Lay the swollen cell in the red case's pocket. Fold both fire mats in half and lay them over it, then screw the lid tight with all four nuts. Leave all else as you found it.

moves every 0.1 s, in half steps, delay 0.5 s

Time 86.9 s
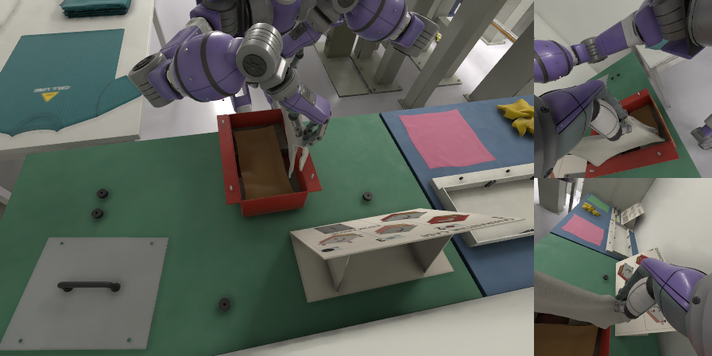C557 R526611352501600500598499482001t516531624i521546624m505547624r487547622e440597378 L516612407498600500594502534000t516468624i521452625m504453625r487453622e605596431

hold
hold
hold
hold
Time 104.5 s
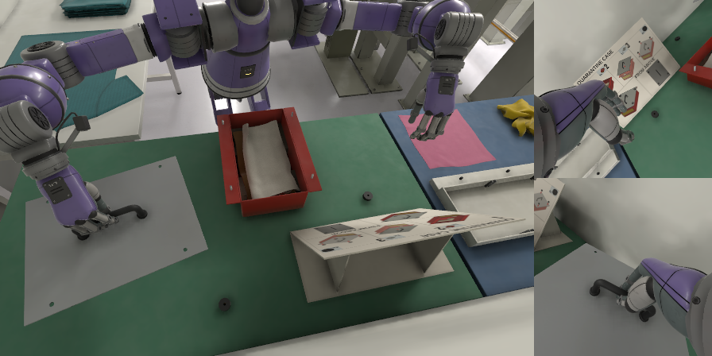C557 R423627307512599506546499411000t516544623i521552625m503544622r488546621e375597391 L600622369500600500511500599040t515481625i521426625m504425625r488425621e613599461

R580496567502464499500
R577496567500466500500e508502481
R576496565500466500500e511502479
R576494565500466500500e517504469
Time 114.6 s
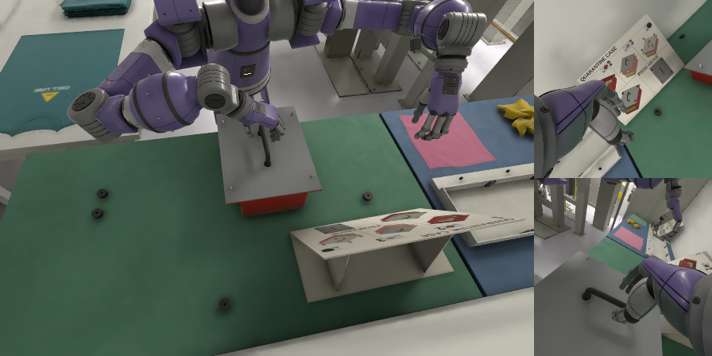C557 R499632370499599512599500513042t515518625i521575626m503575625r488576621e406607361 L605622370500600500505500600040t515481625i521426625m504425625r488425621e613599463

R458506383494526502500 L588516513500472500500
R457506382493526501500 L588516513499472498500
R458508381493526501500 L590516511499470498500
R457508382492526503500 L588516513500470500500
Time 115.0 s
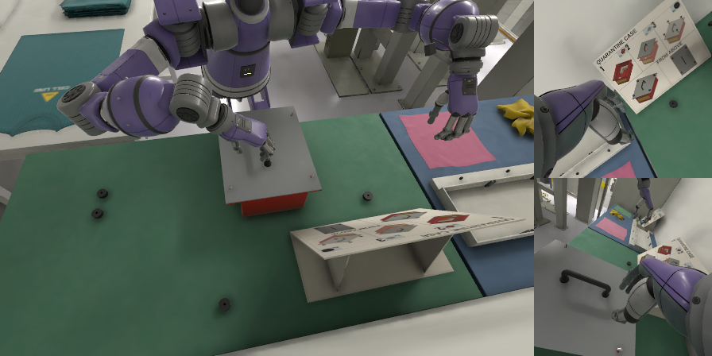C557 R491630348501600509600499497042t515518625i521575626m503575625r488576621e400606364 L621625372500600500487500599040t515481625i521426625m504425625r488425621e613599466

R460508387492526503500 L585514512500472500500
R462506393494524502500e523490484 L580514512500474497500
R468506406494520502500 L570512509500478497500
R475504426494516502500 L555510506499484498500
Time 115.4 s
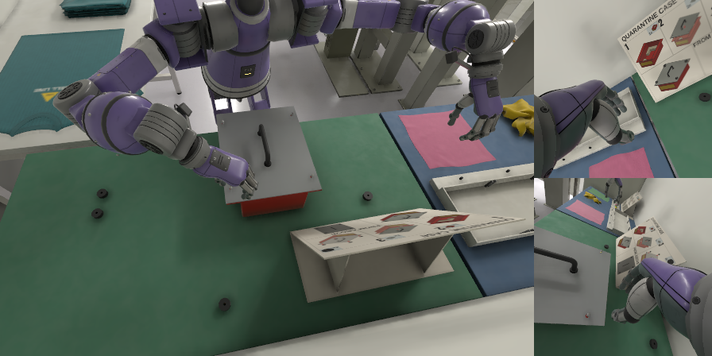C557 R482632323502600506598499478042t515518625i521575626m503575625r488576621e400605364 L640629374500600500466500594040t515481625i521426625m504425625r488425621e613599466

R484504447496512501500 L539508505499488498500
R490502467497508502500 L524504504500492497500
R496500485 L511500501
R499500496 L503500500500498500500
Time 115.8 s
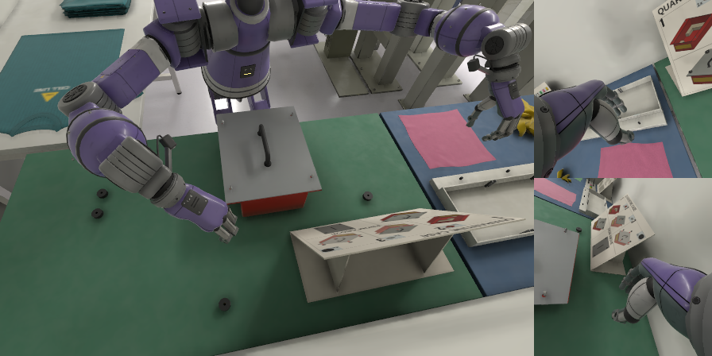C557 R474633303501600503593500464042t515518625i521575626m503575625r488576621e403605362 L655631376500600500451500587040t515481625i521426625m504425625r488425621e613600464

hold
R500500500
hold
Lt500504500i500494501m500498500r500502500
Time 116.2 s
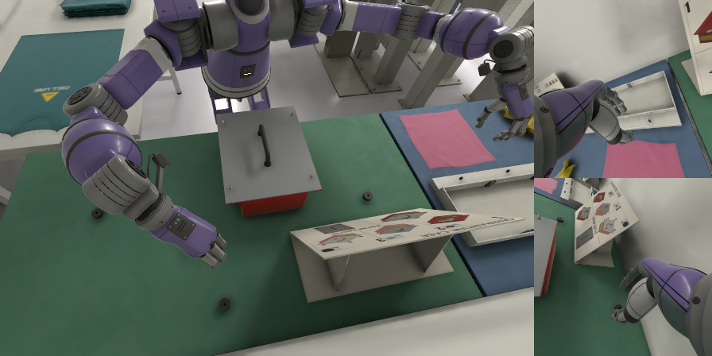C557 R471633293500600501590500457042t515518625i521575626m503575625r488576621e408604359 L663633377500600500444501583040t515481625i521426625m504425625r488425621e613601461

Lt500514501i501484502m500490501r500515493
Lt500524500i502478501m501479501r501530476
Lt500526498i502480499m502474500r502530457
Li502485497m502480499r500516457
Lr500504474
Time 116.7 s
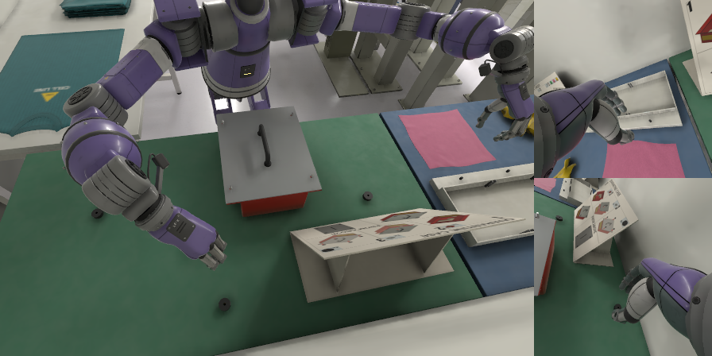C557 R471633293500600500590500456042t515518625i521575626m503575625r488576621e408604359 L663633377500600499444500583041t515481625i521426625m504425625r488425621e613601461

Lr501502491
Lr501500496
hold
Rt500496501i500505501m501502501r500499500
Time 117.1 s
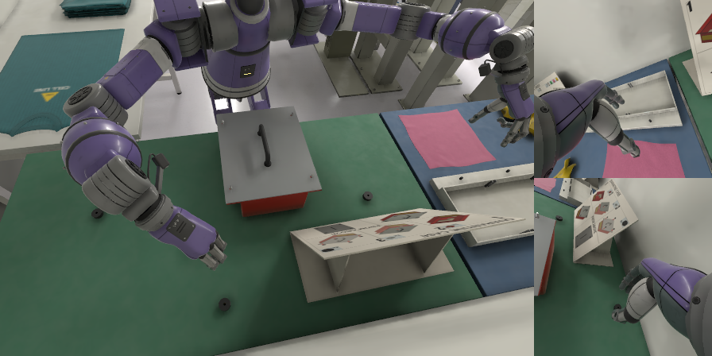C557 R471633293500600500590500456042t515518625i521575626m503575625r488576621e408604359 L663633377500600499444500583093t515508624i523400626m506400626r489459585e613601461

Rt500487502i501514502m501511502r500485493
Rt500477500i502524500m502521501r501470476
Rt501476497i502523497m502525499r502470458
Rm502519499r503482459
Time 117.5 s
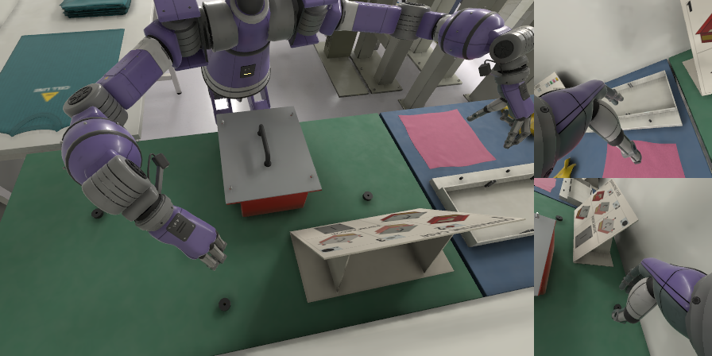C557 R471633293500600500590500456042t515518625i521575626m503575625r488576621e408604359 L663633377500600499444500583096t515512623i524394624m507394625r490460567e613601461

Ri501506498m501510499r501495473
Rt500497499
Rr500500495
hold
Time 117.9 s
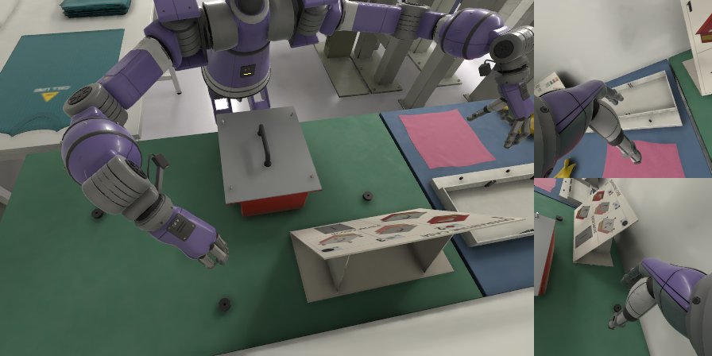C557 R471633293500600500590500456080t514499626i523596627m505592627r488550604e408604359 L663633377500600499444500583096t515512623i524394624m507394625r490460566e613601461

B496498495
B488493482
B477487465
B467481449
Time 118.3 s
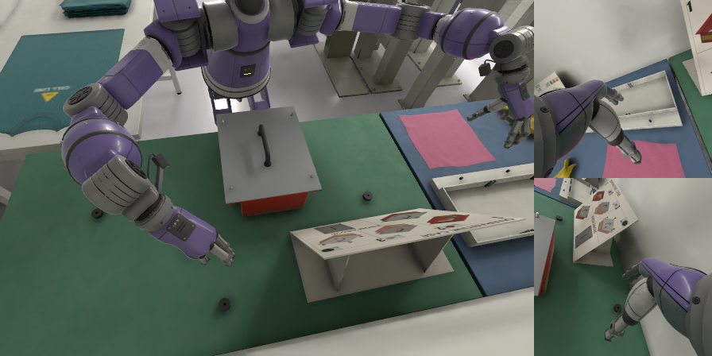C557 R471633293500600500590500456096t515488623i524606624m506606626r490540567e408604359 L663633377500600499444500583096t515512623i524394624m507394625r490460566e613601461

B459477439
B453474430
R500498503499500498500 B452475429
B454476431
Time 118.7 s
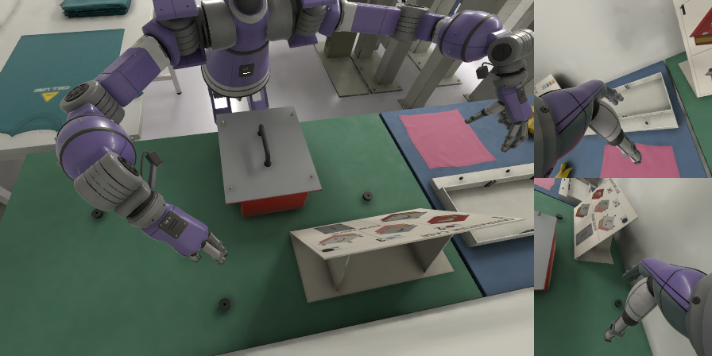C557 R464634295499600500589501454096t515488623i524606624m506606626r490540566e405604362 L658634373500600500447500585096t515512623i524394624m507394625r490460566e612601460

B457477435
B464480446
B473485459
L503502498 B485491476
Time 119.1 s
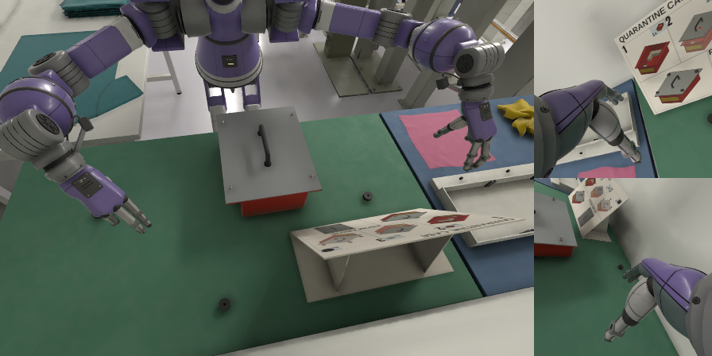C557 R418633316500600500579500438096t515488623i524606624m506606626r490540566e375604390 L624633358500600500463500593096t515512623i524394624m507394625r490460566e596601450

hold
hold
hold
hold
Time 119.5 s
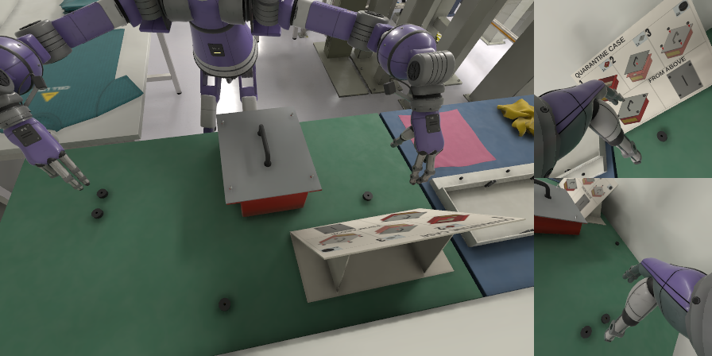C557 R380633343500600500567499425096t515488623i524606624m506606626r490540566e350604426 L590632348500600499480501598096t515512623i524394624m507394625r490460566e578601444

hold
hold
hold
hold
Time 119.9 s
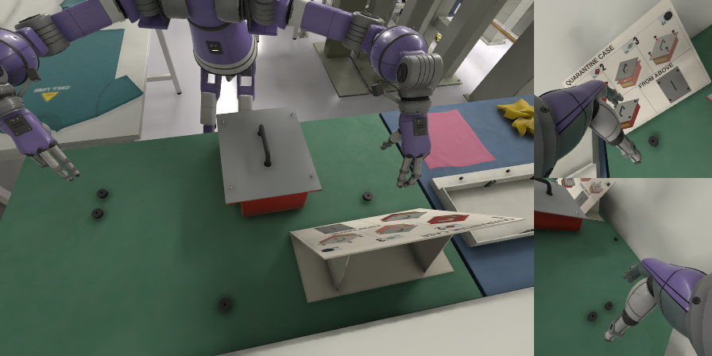C557 R376634347500600500565500424096t515488623i524606624m506606626r490540566e345604434 L585633346500600500482500598096t515512623i524394624m507394625r490460566e574601443

R500510500t500510502i500491502m500495500 L500510500t500496501i500505501m500505500
R501520502t500516502i500485502m500490500 L500520500t500490501i500510501m500510500
R500538503t500515501i500486501m500489500 L501538502t500488501i500513501m500512500
R500552503t500511500i500490500m500489500 L501554502t500487500i500511500m500512500
R500570503t500510500i500491500m500489500 L500572503t500488500i500511500m500512500
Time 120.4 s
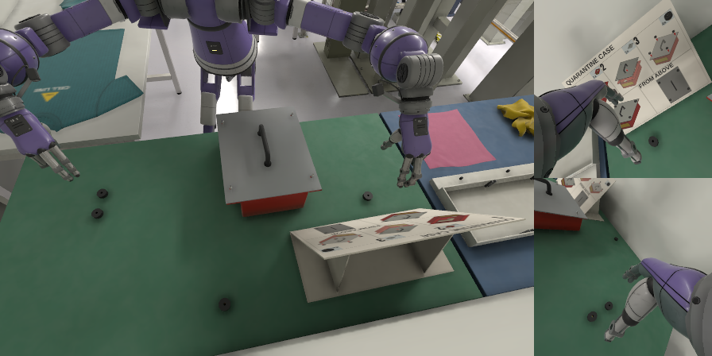C557 R375633347500600500565500424096t515488623i524606624m506606626r490540566e345604434 L585633347500600500482500598096t515512623i524394624m507394625r490460566e574601443

R501584502t500513500i500490500m500488500 L500584503t500488500i500510500m500512500
R501590502i500490500m500488500 L501590502t500487500i500511500m500512500
R501588502t500503500i500496500m500490500 L500590500t500496500i500501500m500502500
R501578502t500502500i500496500e502524506 L500580500t501482498i499508499m500508498r500500498
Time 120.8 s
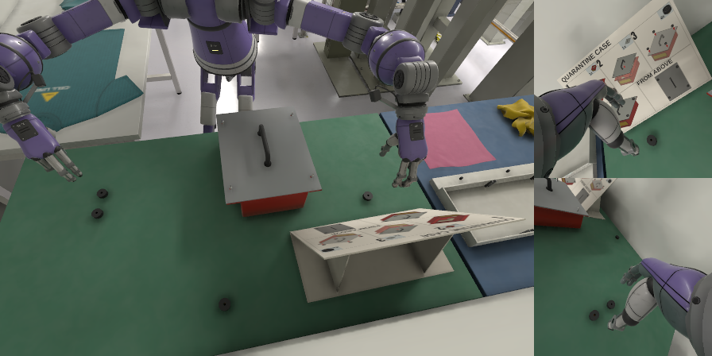C557 R375639348500600500565500424074t515504625i524590626m506595626r490540566e345606435 L585638347500600500482500598079t515500624i524407626m506406625r490460566e574602444

R500562500t500503499i500496499m500498499 L500562500t500499500i500504500m500504500r500500499
R498542501t501515497i499490498m500494498r500501498 L500544500t500495499i500505499m500505499
R500528500t500502500i500498500m500498500r500501500 L500528500t500505501i501500500m500500501r500500501
R500514500t500496501i500503501m500501501 L500514500
